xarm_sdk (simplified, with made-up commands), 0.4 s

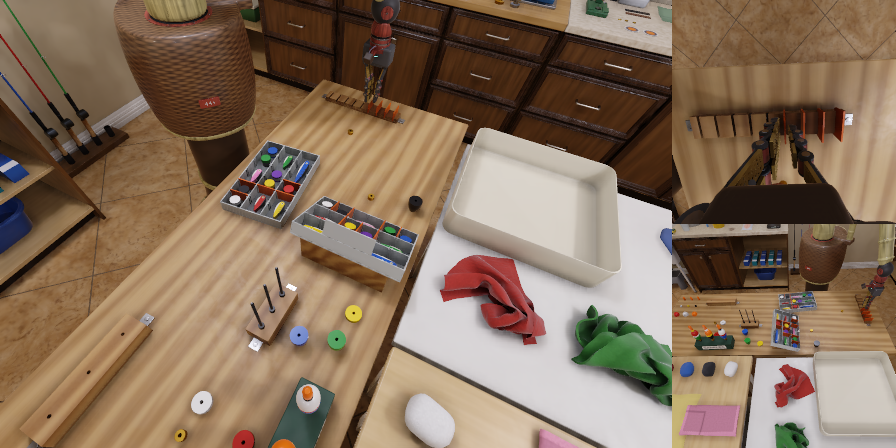R 268 544 63, 0 0 -100, 78 62 0, 13. Base. Camera 1139 -46 707, -52 29 -81, 43 90 5
arm.set_servo_cartesian([267.9, 543.6, 63.1, -179.9, 0.1, 128.3])
arm.set_gripper_position(84)
base.move(0.0, 0.0, 0.0)

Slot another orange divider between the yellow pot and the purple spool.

arm.set_servo_cartesian([267.4, 543.8, 51.6, -180.0, 0.1, 128.3])
arm.set_gripper_position(80)
